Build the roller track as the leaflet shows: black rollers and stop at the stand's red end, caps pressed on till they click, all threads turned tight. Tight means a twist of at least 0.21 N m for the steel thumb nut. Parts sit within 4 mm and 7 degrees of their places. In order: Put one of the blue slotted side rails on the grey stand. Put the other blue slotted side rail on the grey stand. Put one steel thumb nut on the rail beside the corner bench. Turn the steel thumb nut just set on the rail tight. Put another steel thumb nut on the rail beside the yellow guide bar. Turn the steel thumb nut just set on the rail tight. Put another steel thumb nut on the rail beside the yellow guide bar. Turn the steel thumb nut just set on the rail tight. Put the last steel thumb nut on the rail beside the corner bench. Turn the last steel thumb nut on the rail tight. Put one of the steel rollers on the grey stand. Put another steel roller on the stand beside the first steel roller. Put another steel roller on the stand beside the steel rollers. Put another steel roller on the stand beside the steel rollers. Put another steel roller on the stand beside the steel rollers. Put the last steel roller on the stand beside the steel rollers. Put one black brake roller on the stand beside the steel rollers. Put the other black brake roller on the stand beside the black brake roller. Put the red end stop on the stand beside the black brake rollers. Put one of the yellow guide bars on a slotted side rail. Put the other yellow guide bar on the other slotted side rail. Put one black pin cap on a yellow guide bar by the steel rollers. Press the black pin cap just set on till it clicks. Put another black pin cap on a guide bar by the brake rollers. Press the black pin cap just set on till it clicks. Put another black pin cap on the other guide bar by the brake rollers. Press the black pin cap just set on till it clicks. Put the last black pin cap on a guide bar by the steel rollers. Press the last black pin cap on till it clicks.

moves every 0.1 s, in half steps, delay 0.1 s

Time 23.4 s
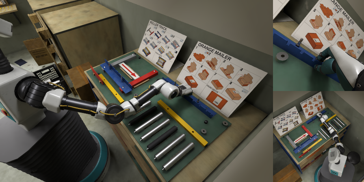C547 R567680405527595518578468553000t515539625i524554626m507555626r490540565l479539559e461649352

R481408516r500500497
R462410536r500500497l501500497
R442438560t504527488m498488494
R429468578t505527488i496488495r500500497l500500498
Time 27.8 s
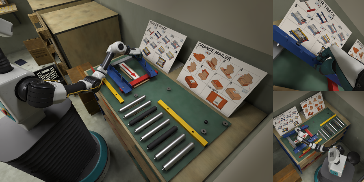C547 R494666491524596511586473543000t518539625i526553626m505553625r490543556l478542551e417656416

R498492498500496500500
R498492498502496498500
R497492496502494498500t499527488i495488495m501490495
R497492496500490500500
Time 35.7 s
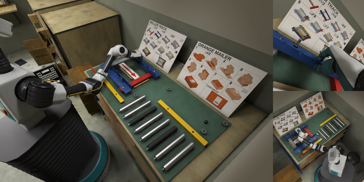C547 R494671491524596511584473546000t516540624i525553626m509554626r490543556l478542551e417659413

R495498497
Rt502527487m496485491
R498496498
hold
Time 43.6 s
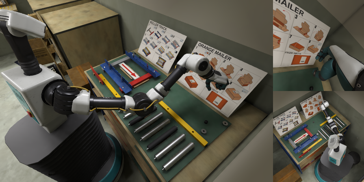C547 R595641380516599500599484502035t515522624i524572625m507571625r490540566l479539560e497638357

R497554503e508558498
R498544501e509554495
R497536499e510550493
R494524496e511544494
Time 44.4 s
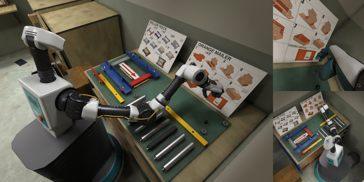C547 R595655380516599500599484502035t515522624i524572625m507571625r490540566l479539560e501657355

hold
hold
R513500475500504500500
R527498447500506500500
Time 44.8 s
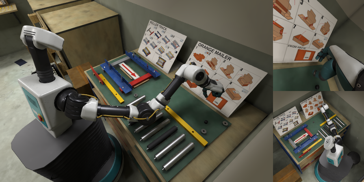C547 R595655380516599500599484502035t515522624i524572625m507571625r490540566l479539560e501656355

R537498427501508502500
R541498419501510502500
R543498417501510502500
R543498419501510502500
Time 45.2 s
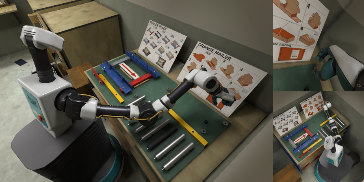C547 R604655364514599499599486495035t515522624i524572625m507571625r490540566l479539560e503650351

R538498429501508502500
R529498440500506500500
R514496466
R501496489497502499500
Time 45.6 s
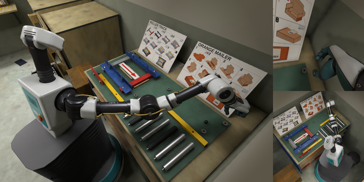C547 R612656349513599500599487490035t515522624i524572625m507571625r490540566l479539560e505638352

hold
hold
hold
hold
R493496498
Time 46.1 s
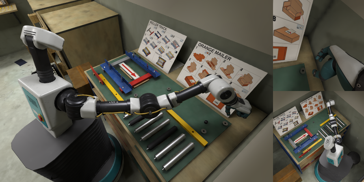C547 R612656349513599499599487490035t515522624i524572625m507571625r490540566l479539560e505636353

R491496499
hold
hold
R492524502
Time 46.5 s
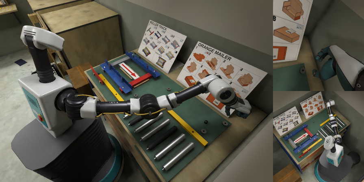C547 R612656349513599498599487490035t515522624i524572625m507571625r490540566l479539560e505637352

R492554509
R495574510502498499500
R495578510502498499500
R494574506
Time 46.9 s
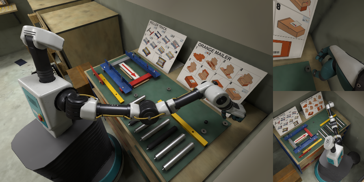C547 R612668351513599499599487490035t515522624i524572625m507571625r490540566l479539560e504645349

R493564504
R494546500
R493530498t500504500i500495500m500496500
R494514500
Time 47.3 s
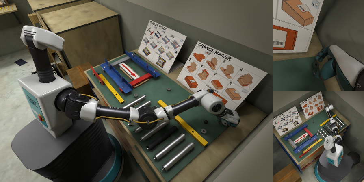C547 R612681352513599499599487490035t515522624i524572625m507571625r490540566l479539560e502652347

R494504500t500504500i500495500
Rt500504501i500495500m500496501
R496502499i500495500m500496501
Rt500504500i500495500m500496500
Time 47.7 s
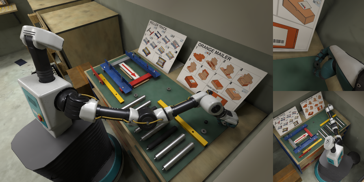C547 R611682352513599499599487490025t515525625i524565626m507566625r490540566l479539560e502653346

Rt500507500i500494500m500494500
Rt500502500i500499500m500494500
Rt500506499i499498499m500498499
Rt501510497i499496498m500498498r500500498l500501498
Rt501515496i499493498m499496497r500500497l501500497
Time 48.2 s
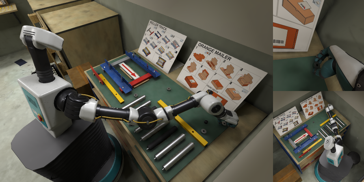C547 R611682352513599499599487490022t515526625i524563626m507562626r490540566l479539560e502653347

Ri499494498
R496498499i499493498m500494498r500500497l501500497
R496474499r500500497
R494442500l500500497
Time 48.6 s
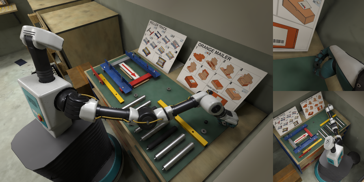C547 R611682352513599499599487490020t515527625i524562625m506563625r490540563l479539557e502653347

R487406504499494498500r500500497l500500498
R476394510500486500500
R459414522500472500500r500501497l500501498
R443450537499458503500
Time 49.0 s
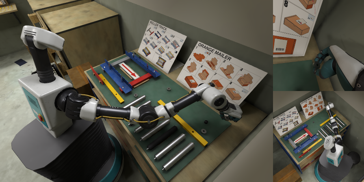C547 R610667353513599500599487495020t515527625i524562625m507563625r490540559l479539554e503648346

R433476547497448505500
R431482552497444505500r500501499l500501499
R429486554499444504500
R427488555499444504500
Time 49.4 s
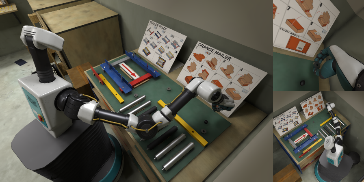C547 R597660362510599502595490530020t515527625i524562625m507563625r490541557l479540552e501651332

R429488552499444504500r499501499l500501499
R431488552497442505500
R431488552499442504500
R433486553499444504500
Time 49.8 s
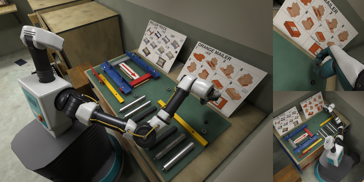C547 R583658374506600503575493566020t515527625i524562625m507563625r490542556l478542551e499647322

R434486551499446504500
R439488547499450504500
R459492530499468503500
R483494512500488500500
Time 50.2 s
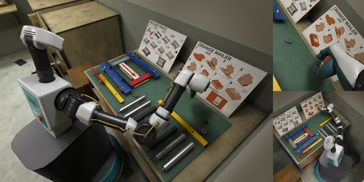C547 R569656385502600503544496590020t515527625i524562625m507563625r490542556l478542551e500648326

hold
hold
R497496499501500502500
R496496499
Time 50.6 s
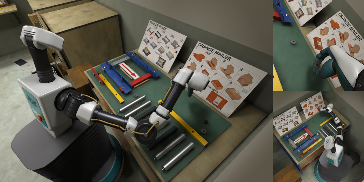C547 R568656387502600503539496592020t515527625i524562625m507563625r490542556l478542551e500648327

B500500503
B500500513
B500500528
B501500544
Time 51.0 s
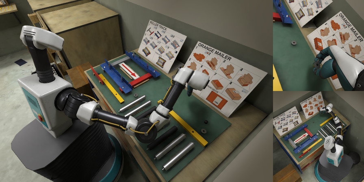C547 R567656390501600504537496593020t515527625i524562625m507563625r490542556l478542551e501648329

B501501556
B501501564
B501501568
R497494496500500498500 B501501567
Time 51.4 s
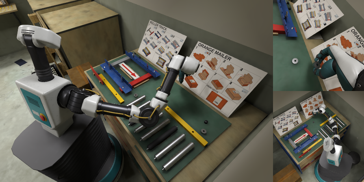C547 R560656421500600504522496598020t515527625i524562625m507563625r490542556l478542551e504648350

B501500561
B500500551
Rt502513497i498493498r500501499 B500500538
B500501523
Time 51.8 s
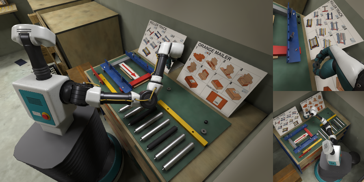C547 R545656455500600503503497600020t515527625i524562625m507563625r490542556l478542551e504648374

hold
hold
hold
hold
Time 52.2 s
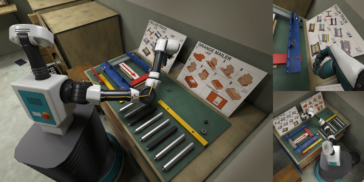C547 R541655461500600503499497600020t515527625i524562625m507563625r490543556l478542551e503648380

hold
hold
hold
hold
R496484496e498494504
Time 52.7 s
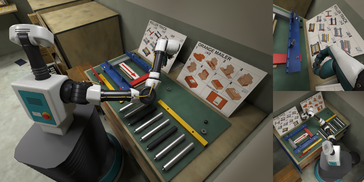C547 R541656461500600504499496600020t515527625i524562625m507563625r490543556l478542551e503648380

R496466496502500500500e495478508
R496448496e491466513
R496444496e488462521
R496450498e486464523
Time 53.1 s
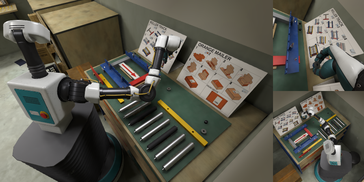C547 R541648461500600505499495600020t515527625i524562625m507563625r490543556l478542551e502644381

R498460500e486466519
R498470502e487466513
R498486502498500498500e487474507
hold
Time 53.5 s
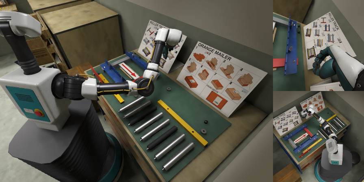C547 R541640461500600504499496600020t515527625i524562625m507563625r490543556l478542551e500636384

hold
hold
R496494498500500500500
hold
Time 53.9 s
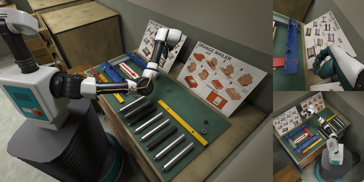C547 R541641461501600503499497600020t515527625i524562625m507563625r490543556l478542551e499634384

R486502501500492500500
R465520509500478500500
R446536515498466500500
R438544518496458500500
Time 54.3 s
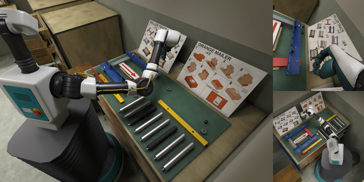C547 R537644463500600503489497599020t515527625i524562625m507563625r490543556l478542551e498636384

R436544520496458500500
R442538519498464500500
R459526510500474498500
R480510502500488500500
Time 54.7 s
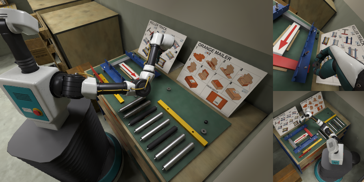C547 R525654467500600501461499592020t515527625i524562625m507563625r490543556l478542551e495641388

hold
R498494498500500500500
hold
R496512496504500500500
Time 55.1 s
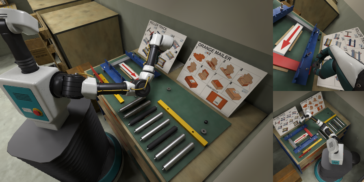C547 R524655467500600501458500591020t515527625i524562625m507563625r490543556l478542551e494642388

R497540492512500505500
R499558488512500505500
R499560490508502503500t500513497
R496544496
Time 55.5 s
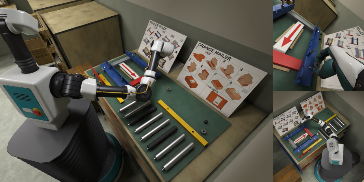C547 R524665466498600507458493591020t515527625i524562625m507563625r490543556l478542551e496644380

R496518500502500500500
R496500500
hold
hold
hold
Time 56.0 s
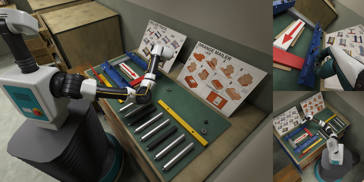C547 R523669466497600508459492591020t514527625i524562625m507563625r490543556l478542551e496646377

hold
R500494500
hold
hold
R498496498
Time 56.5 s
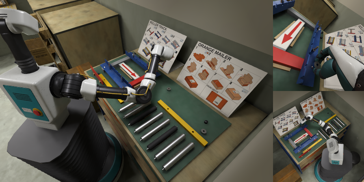C547 R524669466497600508459492591020t514527625i524562625m507563625r490543556l478542551e496646378

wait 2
R496498498498500500500
R496502498496500500500
R498502498
R498502498t502513497m499495498
